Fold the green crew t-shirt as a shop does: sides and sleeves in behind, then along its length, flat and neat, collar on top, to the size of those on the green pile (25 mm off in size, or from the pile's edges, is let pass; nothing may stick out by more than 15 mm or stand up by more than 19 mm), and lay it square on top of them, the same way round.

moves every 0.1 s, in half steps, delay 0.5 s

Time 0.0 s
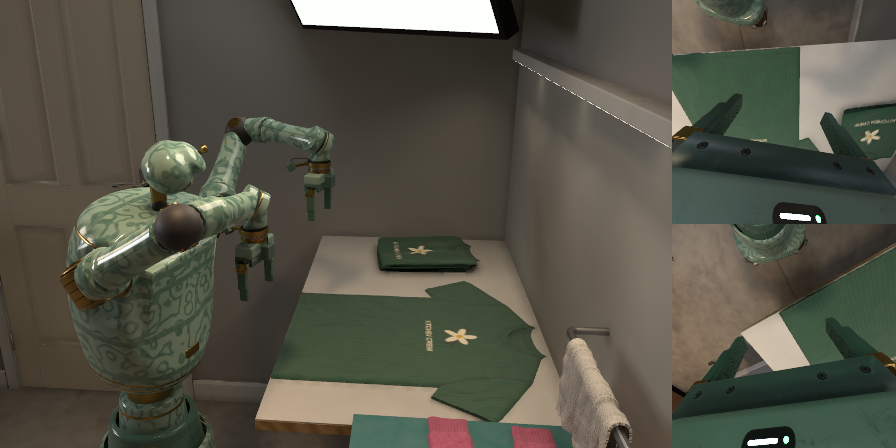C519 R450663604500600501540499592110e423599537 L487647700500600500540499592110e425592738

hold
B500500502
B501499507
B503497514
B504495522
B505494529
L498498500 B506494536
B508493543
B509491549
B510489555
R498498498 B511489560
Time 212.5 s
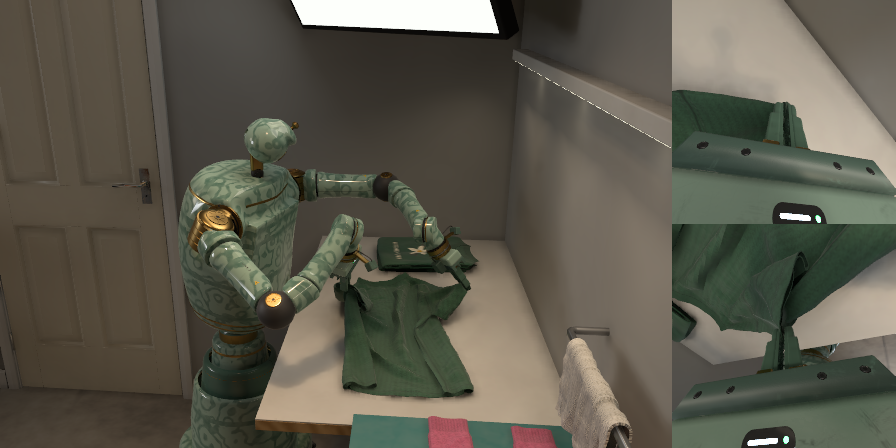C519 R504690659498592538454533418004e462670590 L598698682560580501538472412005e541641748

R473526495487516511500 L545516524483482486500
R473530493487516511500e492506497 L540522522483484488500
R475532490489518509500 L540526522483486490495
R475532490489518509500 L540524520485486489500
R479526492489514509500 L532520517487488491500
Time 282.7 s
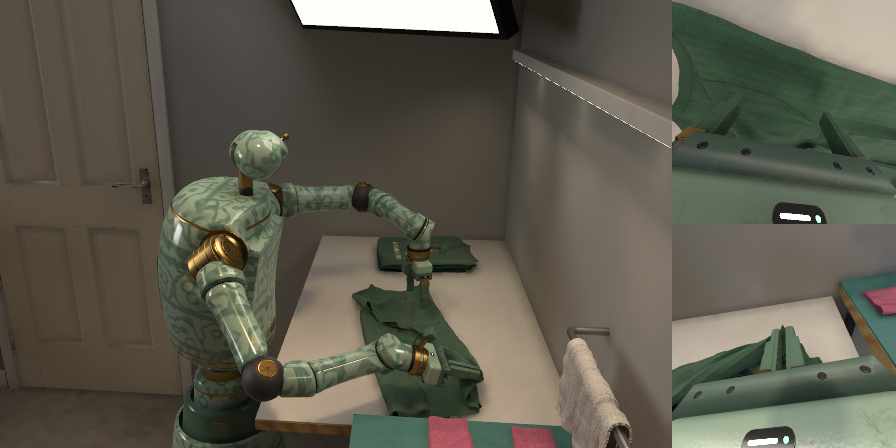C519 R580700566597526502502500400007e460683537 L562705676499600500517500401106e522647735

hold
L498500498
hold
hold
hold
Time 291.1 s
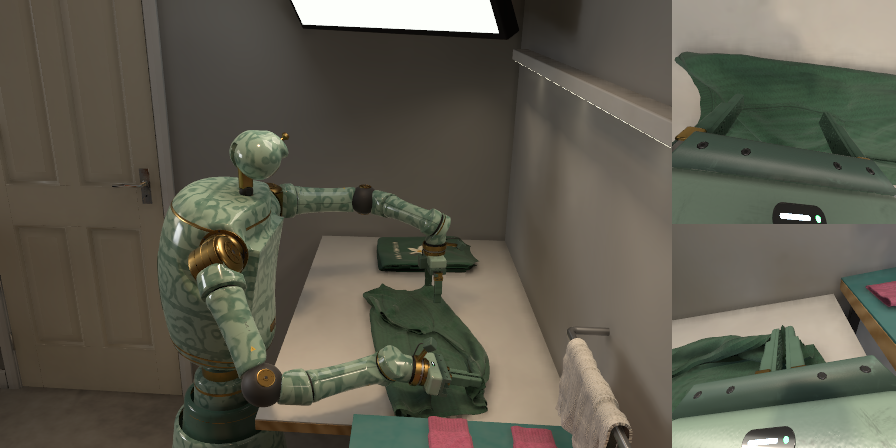C519 R580705565598521502502500400007e458690542 L571704681500600500508500400106e522646734

R462500498
R464502498500500502500
R470502499
R478500498
R488500499
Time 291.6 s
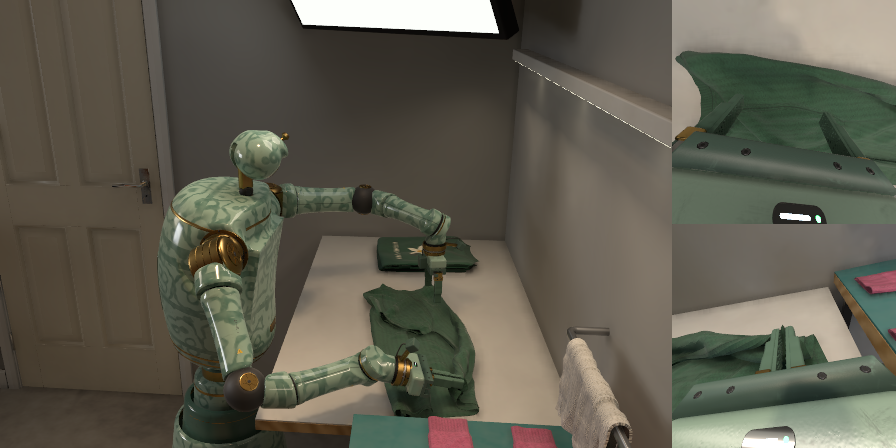C519 R569706565597523502502500400007e448690537 L571704681500600500508500400106e522646734

hold
hold
hold
R498498500
hold
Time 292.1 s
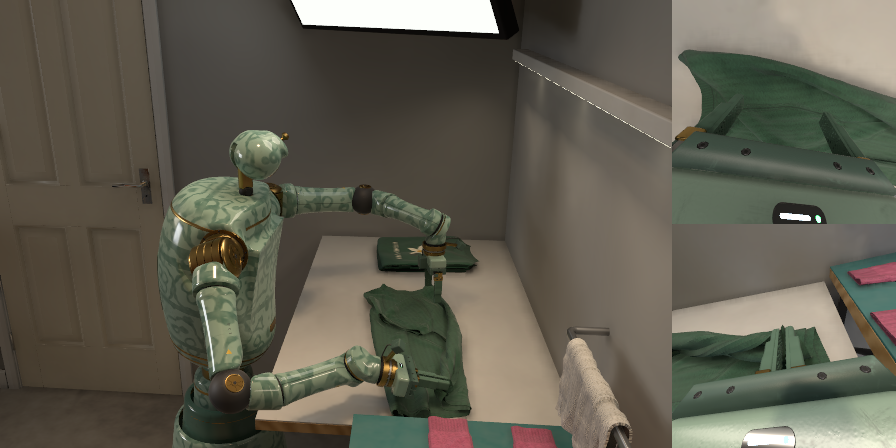C519 R562706564597524502502500400007e443689534 L571704681500600500508500400106e522646734

R508496499498500502500 L492498501500500502500
R522492502499500508500 L484496504500500504496
R539486504499500512500 L475496507500500504500
R551482505500500516500 L467496509501502506497
R557480504500500518500e569472507 L463494510501502506500
R559480506500500520500 L461494508501502508496
R557486506500500522500 L455496512499502508500
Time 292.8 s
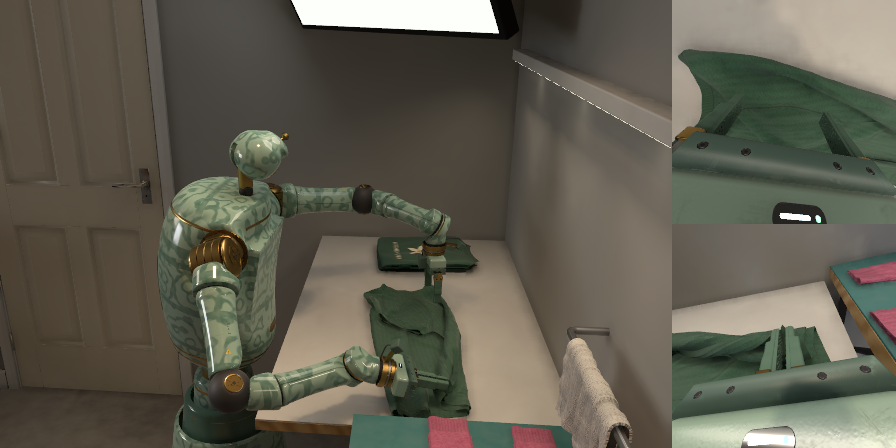C519 R563706564597525502502500400007e445687534 L570704681499600500508500400104e522646734

R559494504500500522500 L449498515499502510495
R559502504498500524500 L444498520499502510500
R559506504499500526500 L442498520499504510495
R561504506499500526500 L442498520499504512500
R559504506500500524500 L442500520499502512495
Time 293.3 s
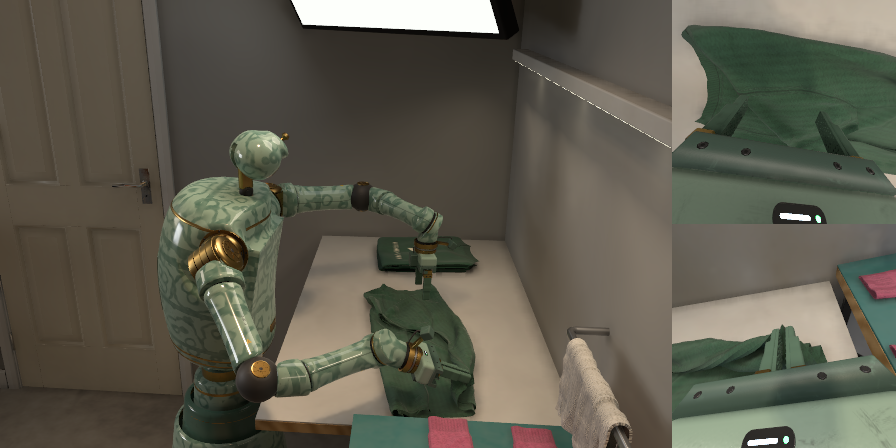C519 R576702565592538502502500400007e459681535 L562703683495600500507501400095e520645739

R551512505500500522500 L440500520499502512500
R535524505500502516500 L440502520499504512497
R524532502499502514500 L442506520501504512500
R520538500499500514500 L445512517501502512500
R514536503499500510500 L463516512499500510500
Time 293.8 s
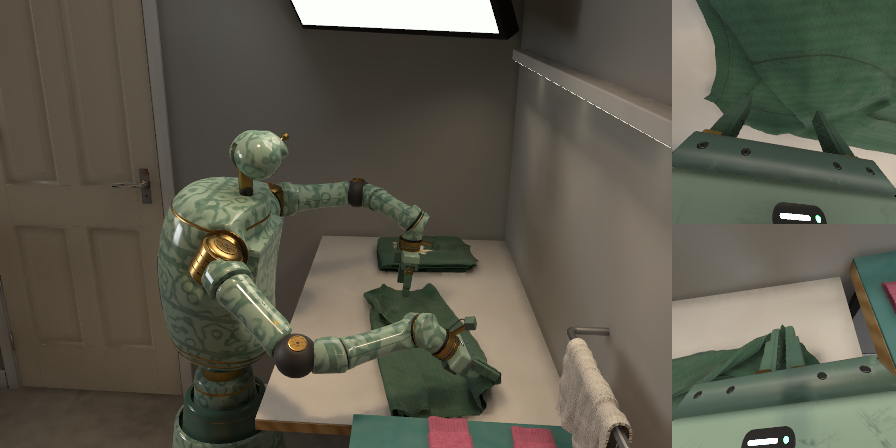C519 R594702567580560502502500400007e482670546 L546702688485599499504500400080e516644750

R506534501499500508500 L482518504
R502522500 L492514499
R500508500
hold
hold
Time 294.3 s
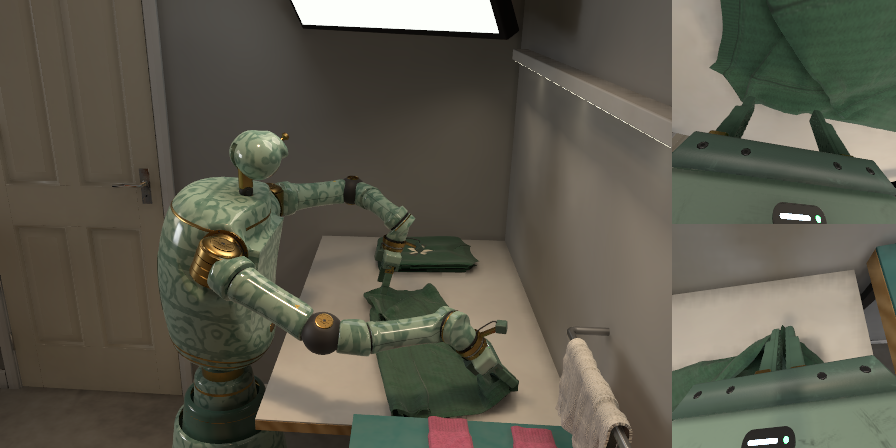C519 R603710568570571502502501400007e492667559 L531704692476597500502500400077e512646757

hold
R508496501499500494500
R519492504501500486500
R529488507500500480500
R535488507500500476500
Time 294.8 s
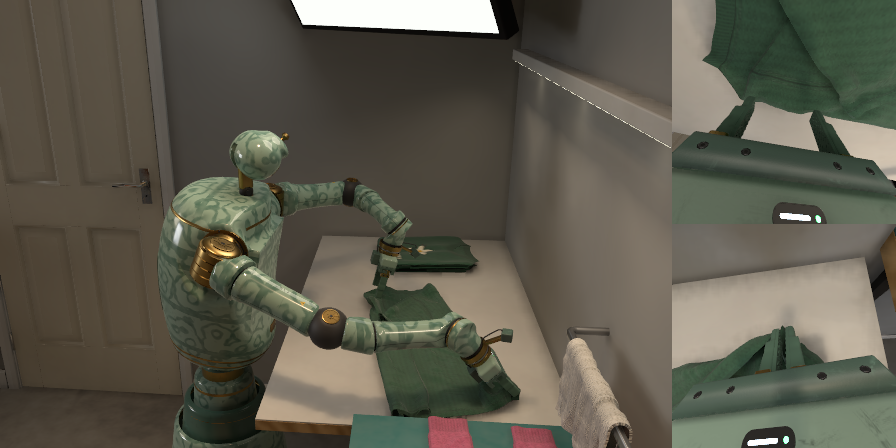C519 R603714568568573502502500400007e494667561 L530707693474597499502500400077e512647757

R537490508501500474500
R537496512501500474500
R531498511500500480500
R523498508501500486500
R512498503499502492500
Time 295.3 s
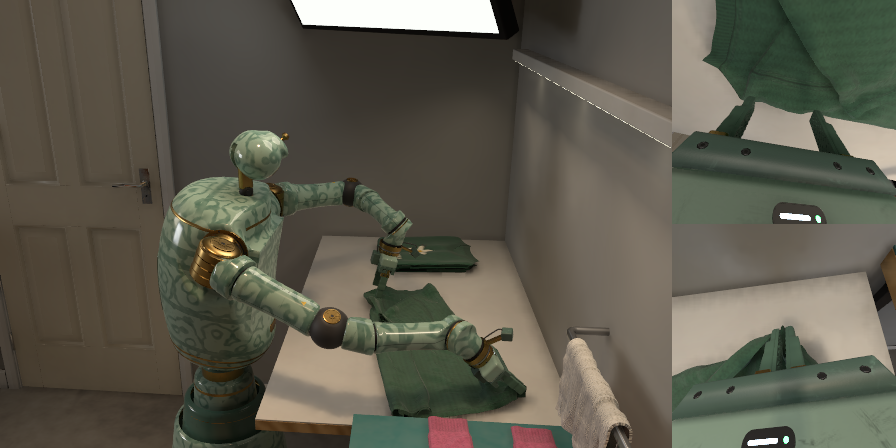C519 R609712569577563502502500400007e495668564 L530707693474597499502500400077e512647757

R504498500500502496500
hold
hold
hold
R498500500500500500515
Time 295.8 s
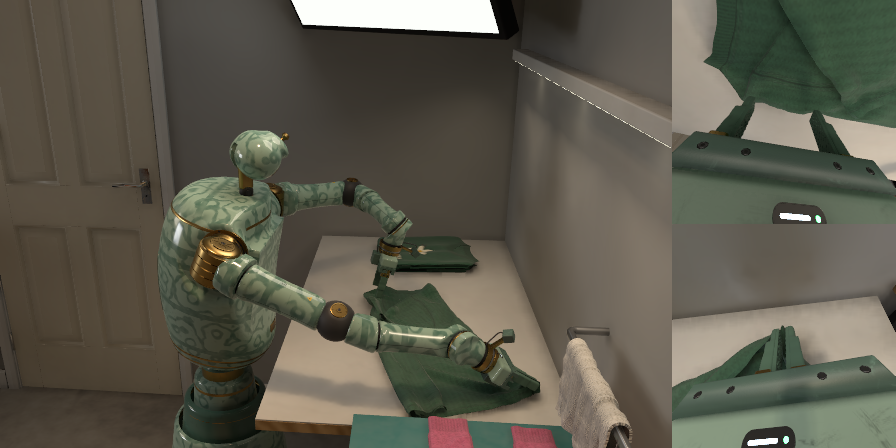C519 R616712571586551502502500400007e498668573 L530707693474597499502500400077e512647757

hold
hold
hold
R498496500500500500506
R498494500
R496490500500500500503
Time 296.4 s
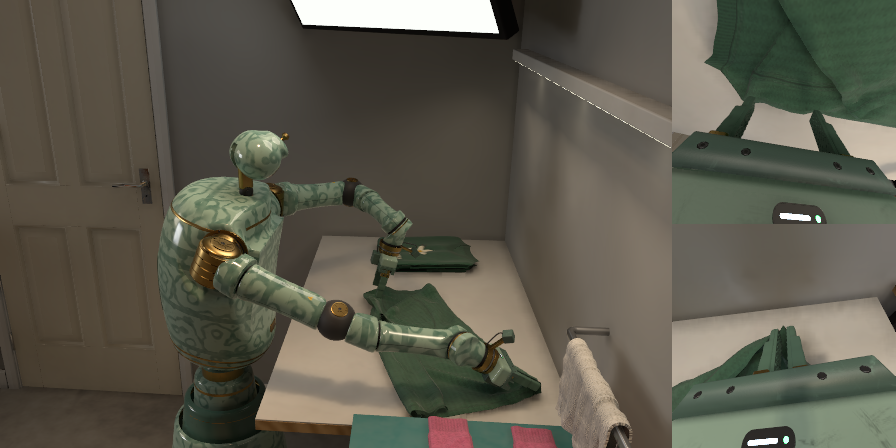C519 R616712571587550502502500400021e498668573 L530707693474597499502500400077e512647757

R486476499501500506500
R478464498499500510500
R482470498499500508500
hold
L500500502
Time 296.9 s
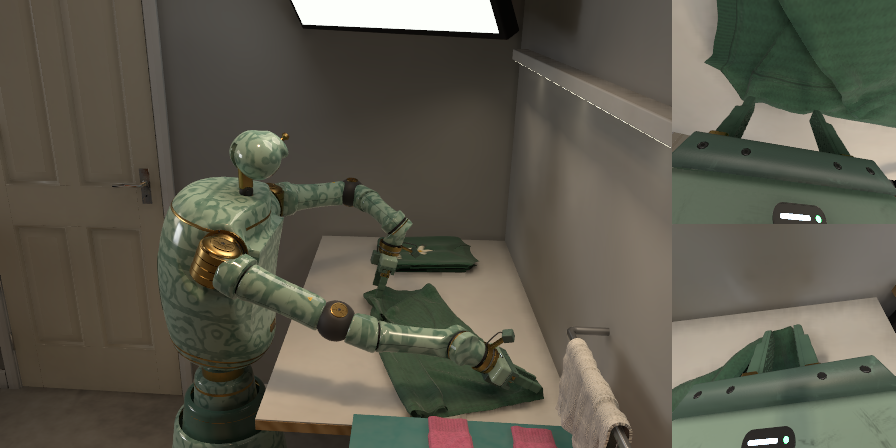C519 R616711571587550502502500400031e497669572 L530707693474597499502500400077e512647757

hold
hold
hold
R484490502501500506503
R466482501499500514507
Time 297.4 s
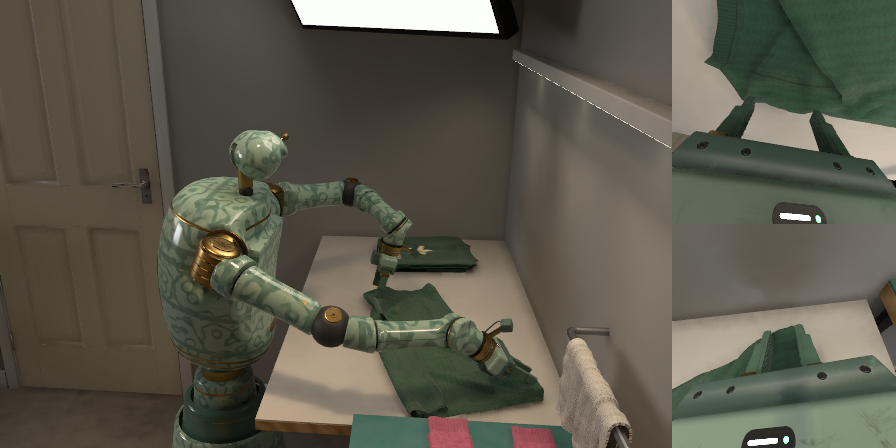C519 R613706571584555501502500400031e495668565 L530707693474597499502500400077e512647757

R452472501498500522500
R442470504499500528510
R433476511499498530500
R427488515499496532510
R425496517497496532500
R426498519497496530510
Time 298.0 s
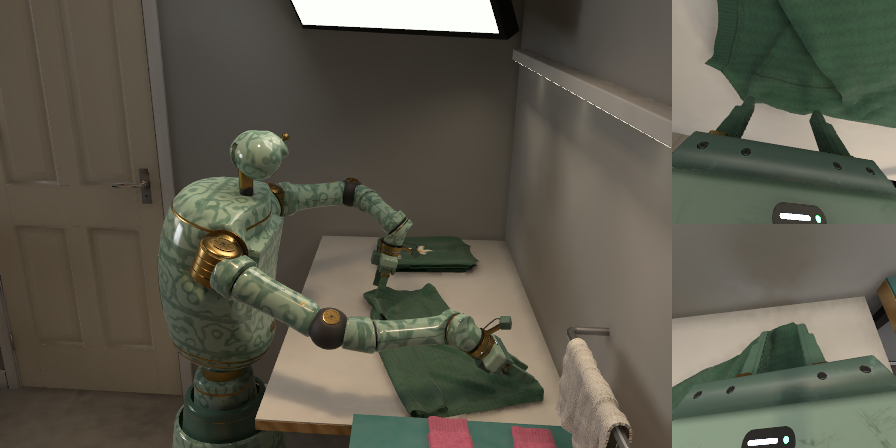C519 R608704571580560501502500400038e492667559 L530707693474597499502500400077e512647757

R424500522497496530500
R424500522499496532510
R424500522499496532500
R424500522497496532511
R422500522497496532500
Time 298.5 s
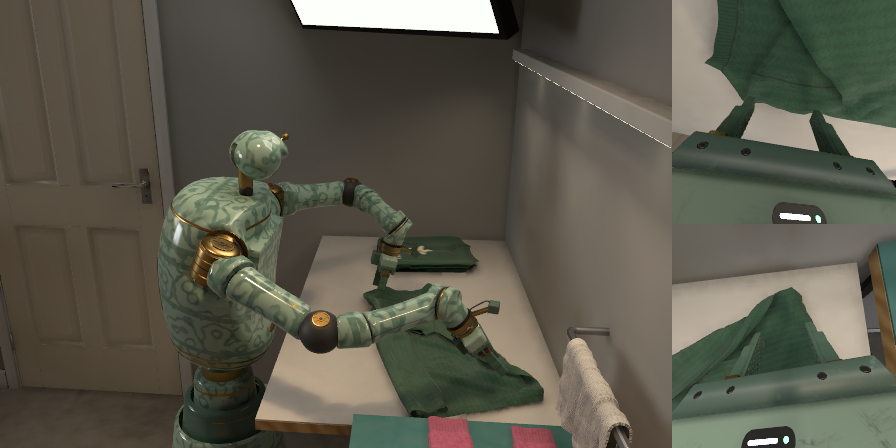C519 R592700574563578501504499400058e489664552 L530707693474597499502500400077e512647757

R422500522497496532508
R422506522497496532500
R424512522499496532507
R422522522499496530500
R422528522499496530504
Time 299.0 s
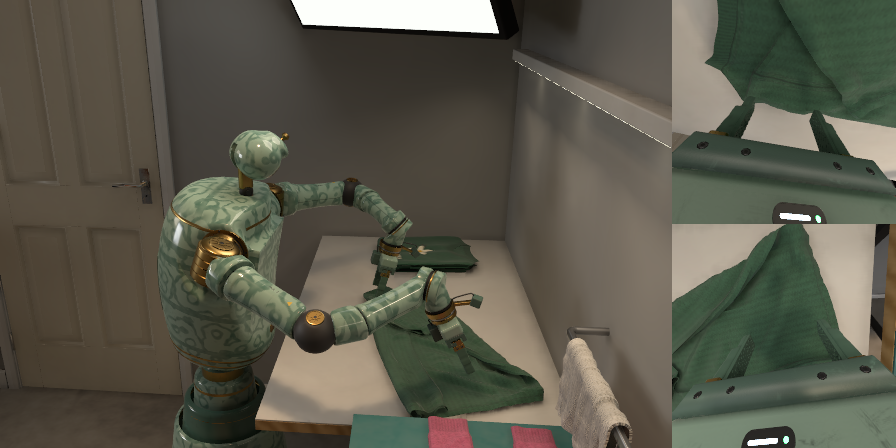C519 R571700580537593501508498400088e486660547 L530707693474597499502500400077e512647757

R435526518501496526500
R453520515500496518500
R475510509499498510500
R490502503
hold
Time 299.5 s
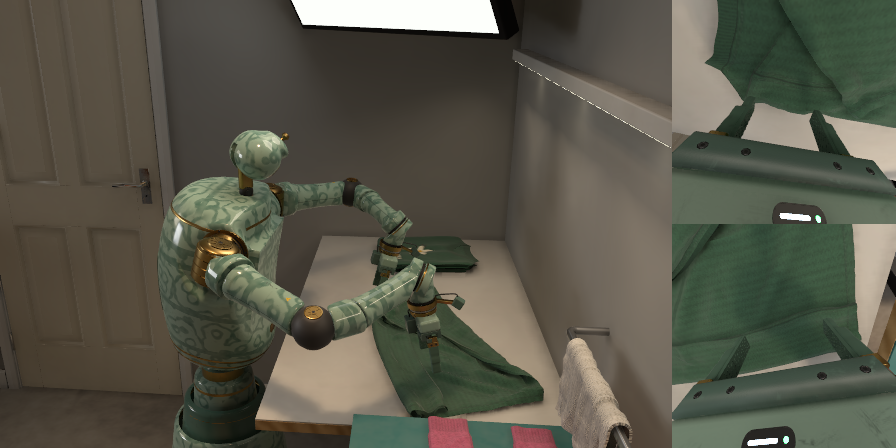C519 R551703586512599500512499401108e485658544 L530707693474597499502500400077e512647757

hold
R498518500 L500516500
R498534500 L498532500
R500542500 L498540500
R500538500 L500536500e501516494
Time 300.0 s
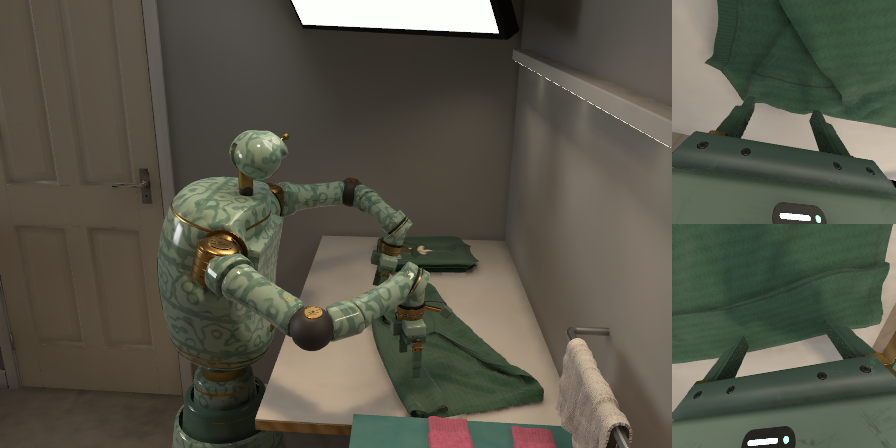C519 R543707588500600500514500401107e485658544 L530707693474597499502500400077e512647757

R498524500 L498522500e502506496
L498506500
hold
hold
hold
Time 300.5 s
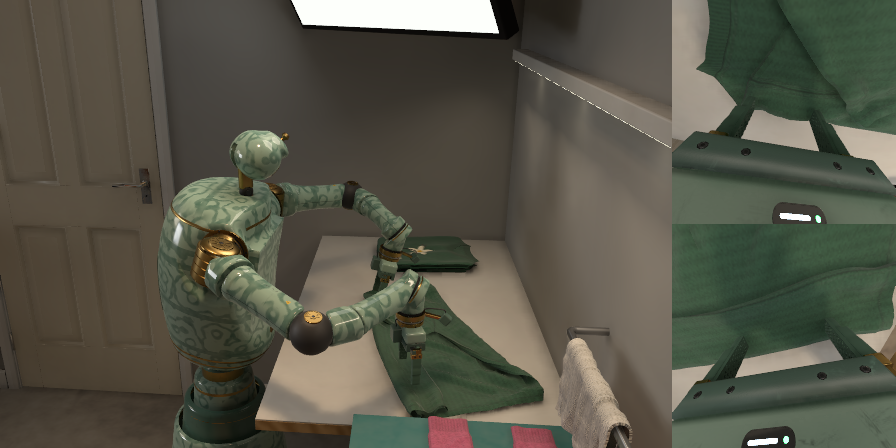C519 R543714588500600500514500401107e484663545 L530714693474597499502500400077e512651756

hold
R500508500 L498510500
R498518500 L498518500
R498514500
L500502500
L500502500
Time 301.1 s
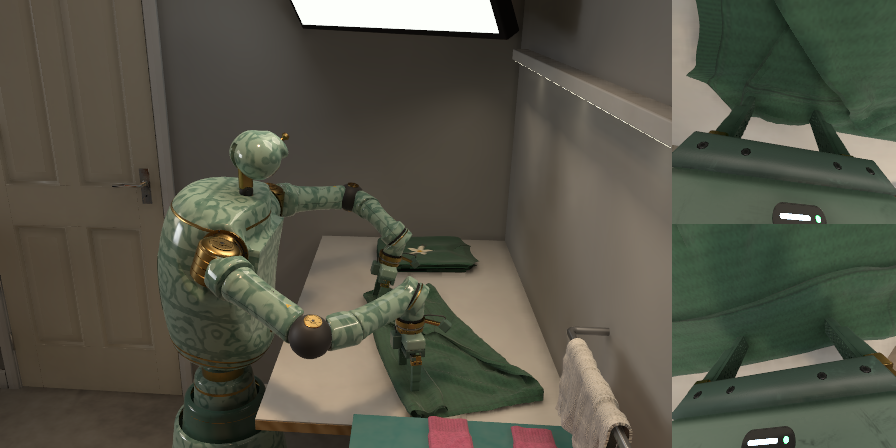C519 R543716588500600500514500401107e484663545 L530715693474597499502500400077e512651756

L500502500
hold
hold
R490502501 L492500501500502500500
R478502502500502500500 L486500503
R468500503500504500500 L478500506
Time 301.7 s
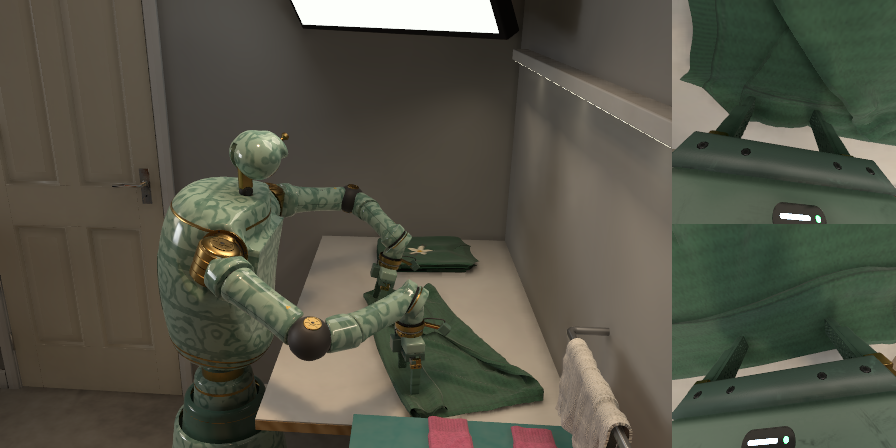C519 R542718588500600500514500401107e484665545 L530718693474597499502500400077e512652756

R460500504500504502500 L473502507500502500500
R458502504500504502500 L470502505
R458500504500506500500 L471500507500502500500
R458500504500506500500 L471500507
R458500504 L471500507500504500500
R458500504500504502500 L473500507
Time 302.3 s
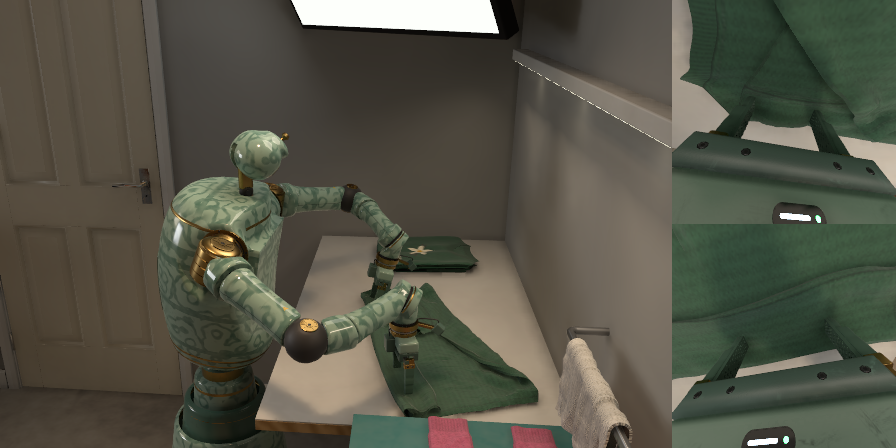C519 R537718589500600500512500401107e481665542 L526718694474597499501499400077e510652758

R458502504500506502500 L473500507500502502500
R458502504 L470502505
R458500504500504500500 L470500505498502500500
R458500504500506500500 L473500507498502500500
R458500504 L473500507
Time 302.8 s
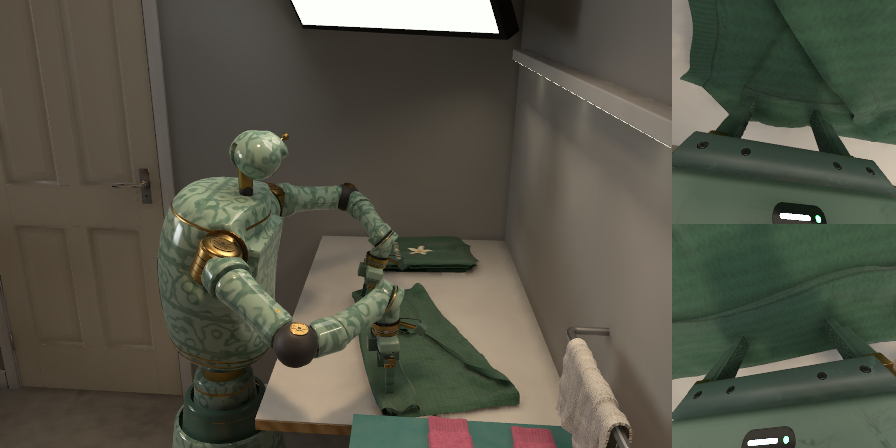C519 R526718590500600500507500400107e476664537 L519718695475597500499499400077e508652761

R458500504500504502500 L473500507500502502500
R458500504500504502500 L473500507500504500500
R460500504500504500500 L473502507
R460500504500504500500 L473500507500502500500
R460500504500506500500 L473500507
